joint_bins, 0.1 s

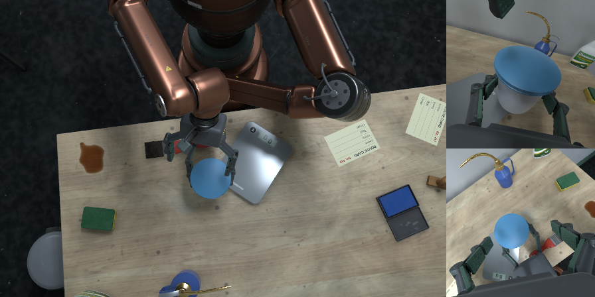R joints 123 -8 -84 32 -80 73 -136, 577 366 218, 43 17 -88, 38 -93 0, 138. L joints 83 78 -108 137 19 -97 131, 582 404 96, 67 56 -48, 64 -77 0, 97. Torso joints 386. Camera 644 500 1159, -14 -12 -98, -60 80 -1

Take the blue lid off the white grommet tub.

128 127 128 127 128 128 127 255 128 127 129 128 129 127 128 170 128
